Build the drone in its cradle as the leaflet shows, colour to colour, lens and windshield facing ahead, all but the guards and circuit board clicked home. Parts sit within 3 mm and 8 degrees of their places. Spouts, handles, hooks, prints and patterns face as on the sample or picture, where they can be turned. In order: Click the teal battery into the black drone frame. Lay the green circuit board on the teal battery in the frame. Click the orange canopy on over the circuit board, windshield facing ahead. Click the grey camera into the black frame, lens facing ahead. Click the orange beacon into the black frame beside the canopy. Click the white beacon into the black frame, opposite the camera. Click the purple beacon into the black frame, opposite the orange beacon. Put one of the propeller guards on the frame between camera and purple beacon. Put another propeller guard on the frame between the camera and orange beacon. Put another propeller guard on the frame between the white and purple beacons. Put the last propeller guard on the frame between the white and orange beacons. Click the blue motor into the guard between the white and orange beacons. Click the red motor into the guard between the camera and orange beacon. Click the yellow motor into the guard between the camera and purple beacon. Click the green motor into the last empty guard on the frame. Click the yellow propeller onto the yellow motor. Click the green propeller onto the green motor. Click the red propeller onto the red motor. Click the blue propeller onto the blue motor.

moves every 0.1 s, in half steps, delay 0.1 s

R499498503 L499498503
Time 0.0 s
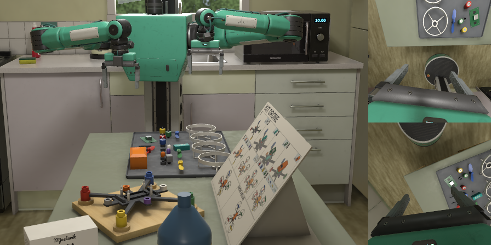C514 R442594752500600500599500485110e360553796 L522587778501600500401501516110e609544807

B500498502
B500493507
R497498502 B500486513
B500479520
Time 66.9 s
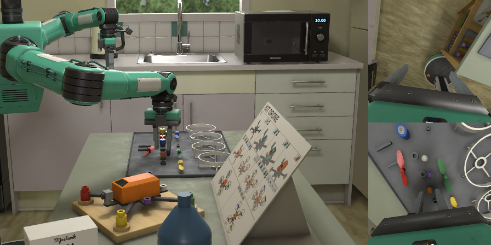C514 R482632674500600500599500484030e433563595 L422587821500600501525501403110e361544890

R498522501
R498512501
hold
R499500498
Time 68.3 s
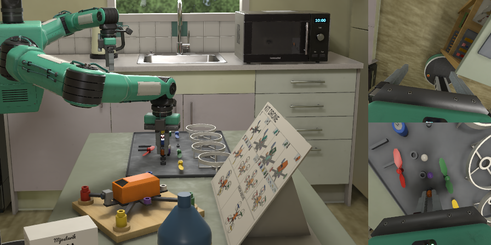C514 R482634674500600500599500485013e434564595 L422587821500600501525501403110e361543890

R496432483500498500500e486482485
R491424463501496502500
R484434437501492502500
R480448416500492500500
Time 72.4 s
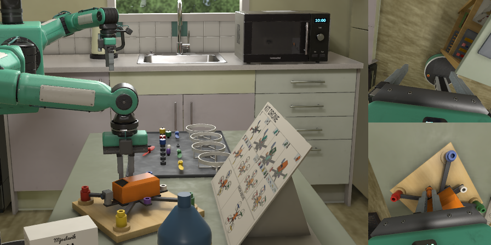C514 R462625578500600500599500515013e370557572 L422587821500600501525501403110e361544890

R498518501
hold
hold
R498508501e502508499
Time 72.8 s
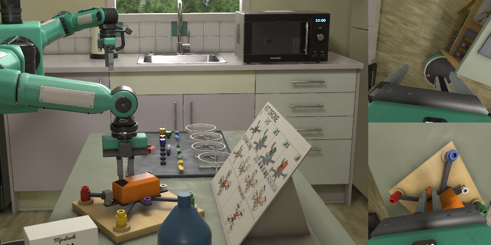C514 R462626578501600499599499515013e370556572 L422587821500600500525501403110e361544890

R498500501501500502510
R498498501
hold
hold
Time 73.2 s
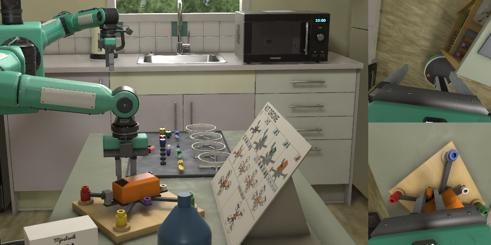C514 R462626578499600500599501515023e370558572 L422587821499600501525501403110e361544890

R496492500
R498482501
R498472501
R498458501
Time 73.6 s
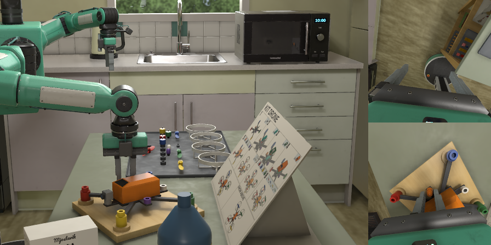C514 R462625578500600500599500515023e370557572 L422586821500600501525501403110e361544890

R499446506500500500504
R502440525500496500500
R508442550500492500500
R516462577500488500500e529506501 Le502498499
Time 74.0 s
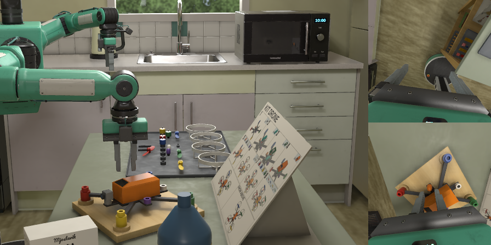C514 R462615580500600500599500516027e369557572 L422586821500600501525501403110e361544890

R521486596500488500500e540504500
R522500605500488500500e549500502
R520504606500488500500e555498505
R520504606500486500500e561500506
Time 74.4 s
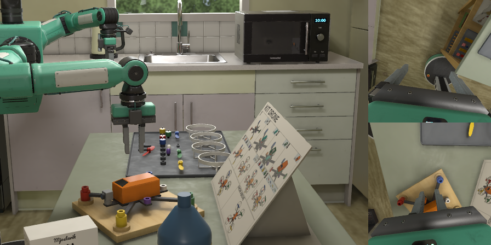C514 R467610599500600500597500525027e377557572 L422586821500600501525501403110e361544890

R520502606502486499500
R520502606502488499500
R520500606500488500500
R520500606500486500500
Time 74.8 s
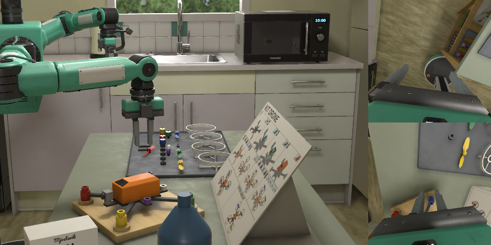C514 R471611622500600500594500534027e391557574 L422587821500600501525501403110e361544890

R522500605503486501500
R522502605503488501500
R522506605500488500500e590496540 Le502498499
R521512603499486498500
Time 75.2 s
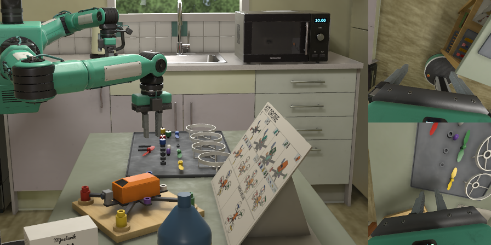C514 R475612642500600500590500543027e409558580 L422587821500600501525501403110e361544890

R521516603502486499500
R518526602502488499500
R518530600500488500500
R519534597500486500500
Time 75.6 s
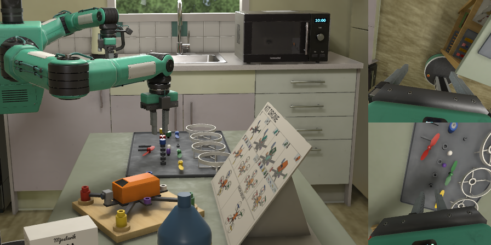C514 R481616668500600500585500552027e428558590 L422587821500600501525501403110e361543890

R518536595502486499500e572508565
R515534583502490499500
R512528568500492500500
R510522548500494500500
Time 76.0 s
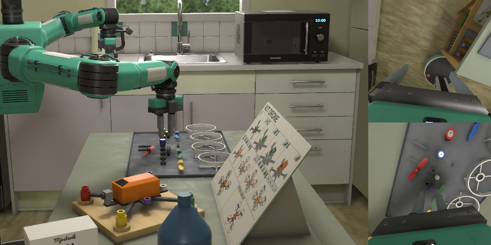C514 R485624688500600500580500560027e443561604 L422587821500600501525501403110e361544890

R506514532502496499500
R500506514
R499500503
hold
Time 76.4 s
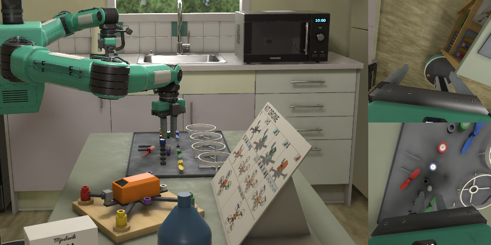C514 R486627696499600500578500562027e449563611 L422587821500600501525501403110e361544890

hold
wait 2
R498498497
hold
hold
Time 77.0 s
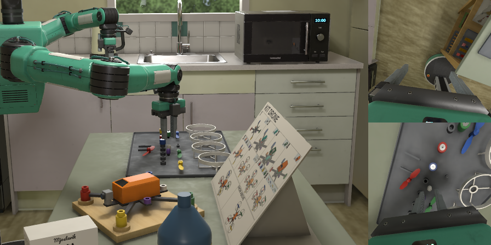C514 R486627695500600500578500562027e448563610 L422587821500600501525501403110e361544890

hold
R499510498
R498522497
R496534498
R497538499
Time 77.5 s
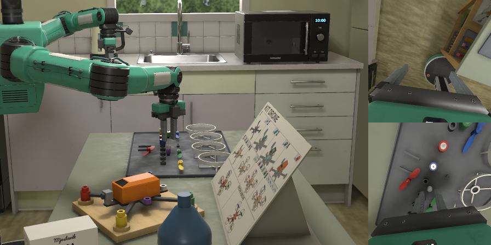C514 R486630695500600500578500562027e448564610 L422587821500600501525501403110e361544890

R497532499499498498500
R500520500
R498508501500500500500
hold
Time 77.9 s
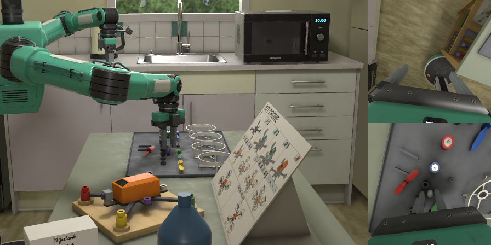C514 R486636695500600500578500563027e449566611 L422587821500600501525501403110e361544890

hold
R497498499500500500473
hold
hold
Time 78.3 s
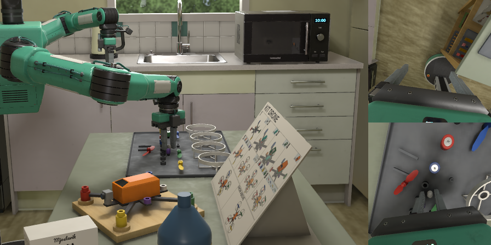C514 R486637695500600500578500563015e449567611 L422587821500600501525501403110e361544890

hold
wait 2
R499484498
R500468500
R498454501
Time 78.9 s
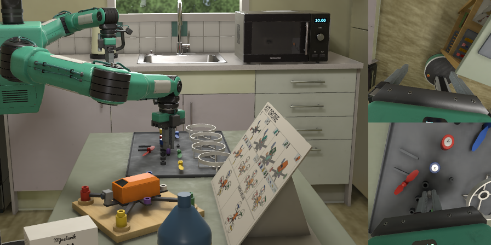C514 R486636695500600500578500563012e448566611 L422587821500600501525501403110e361544890

R498444497500502500500
R498430478500508500500
R498426456500516500500
R497436428500524500500e460470452
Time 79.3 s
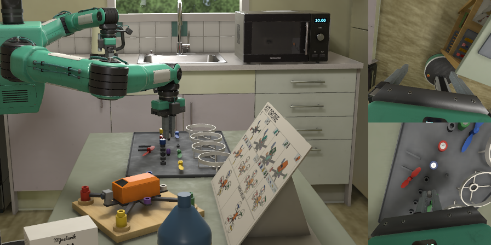C514 R486626694500600500579500562012e447562609 L422587821500600501525501403110e361544890

R498452407500526500500
R498464397500526500500
R496472393500528500500
R496478393500528500500
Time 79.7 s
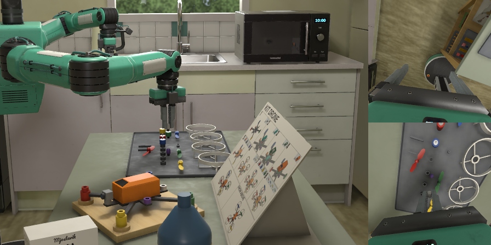C514 R486613675500600500589500545012e435557596 L422587821500600501525501403110e361544890

R498482392498526501500
R498486392498526501500
R497490391500528500500
R497494391499528498500
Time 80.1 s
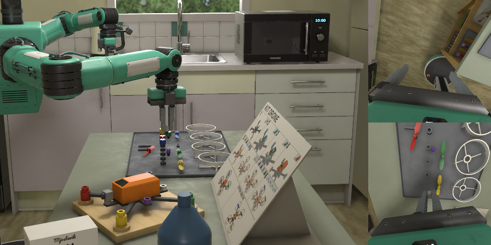C514 R486609652500600500597500526012e420557585 L422587821500600501525501403110e361544890

R497496391497528499500
R498496392498526501500
R498496392500526500500
R497496391499528498500
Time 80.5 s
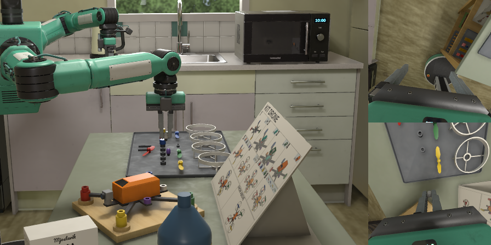C514 R486609628500600500600500505012e407558579 L422587821500600501525501403110e361544890

R495494392499526498500
R496492393498526501500
R498492392498528501500
R498498392499528498500
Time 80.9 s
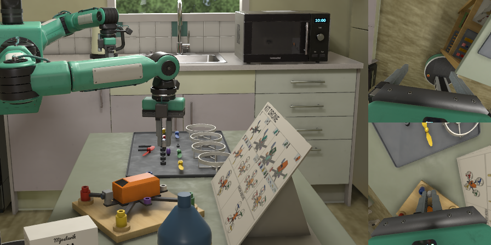C514 R486608604500600500599500485012e397558575 L422586821500600501525501403110e361544890

R496504396499526498500
R495524418497522499500
R498542444498516501500
R499548472
